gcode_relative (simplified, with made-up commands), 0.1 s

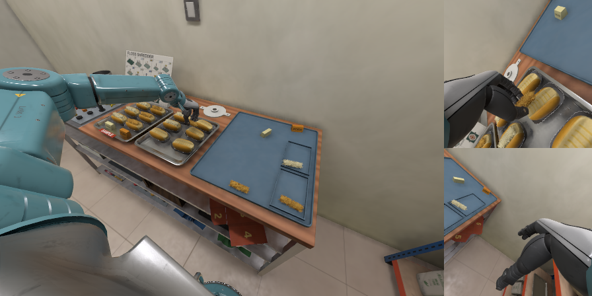R 482 -299 271, 0 0 -100, 100 0 0, 96, tips 15 -12 123, 21 106 124, 4 106 125. L 583 474 98, 0 19 -98, -100 3 0, 17, tips 15 -30 125, 21 -62 125, 4 -64 125. Base. Head 32 44. Camera 160 43 491, 61 38 -69, 52 -85 0

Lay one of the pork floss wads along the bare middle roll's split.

T2 G91 G1 X1.5 Y-1.4 Z-9.6 A0.0 B0.0 C-0.5 S2.4
